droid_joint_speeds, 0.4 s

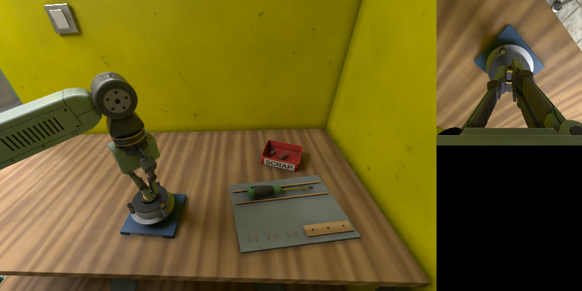R joints -78 105 73 113 70 99 82, 631 134 131, 1 -1 -100, -86 51 -1, 7. Torso joints 608. Base. Camera 359 -165 511, 75 30 -58, 33 -94 -6

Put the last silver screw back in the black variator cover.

[-0.31, -0.10, 0.03, -0.04, 0.12, 0.03, 0.21, 1.00, 0.000, 0.000, 0.000, 0.000]
